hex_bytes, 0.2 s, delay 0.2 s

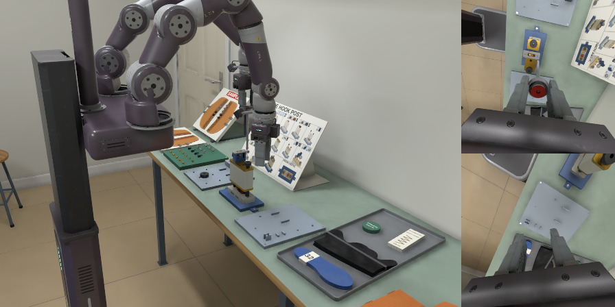R 100 488 1212, 0 100 0, 38 0 92, 42. L 63 392 1445, 1 100 0, 88 0 48, 33. Base. Camera 742, 0 36 93, 100 -1 0

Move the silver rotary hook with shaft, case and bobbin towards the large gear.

7FE8048018008008008D89F88B7918800800800C19800800800
